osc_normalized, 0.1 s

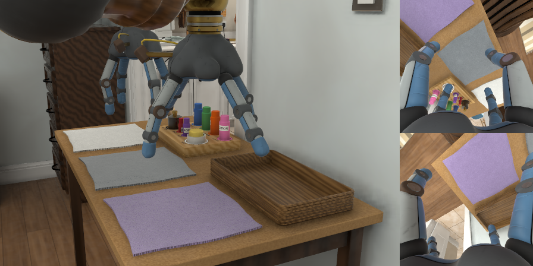R 479 -295 189, -1 0 -100, 98 18 0, 195, tips 0 -110 179, 145 0 158, 0 109 179, -146 0 157. L 466 65 188, 0 0 -100, -98 -18 0, 125, tips 0 73 186, 93 0 185, 0 -72 186, -92 0 184. Base. Camera 162 -975 408, 40 88 -27, 91 -41 0

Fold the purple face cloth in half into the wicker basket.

[0.000, 0.000, 0.000, 0.000, 0.000, 0.000, -1.00, 0.000, 0.000, 0.000, 0.000, 0.000, 0.000, 0.000, 0.000, 0.000, 0.000, 0.000, 0.000, 0.000, 0.000, 0.000, 0.000, 0.000, 0.000, -1.00, 0.000, 0.012, -0.001, 0.013, 0.000, -0.012, 0.000, -0.020, -0.001, -0.011, 0.000, -0.007, 0.000, 0.000, 0.000]
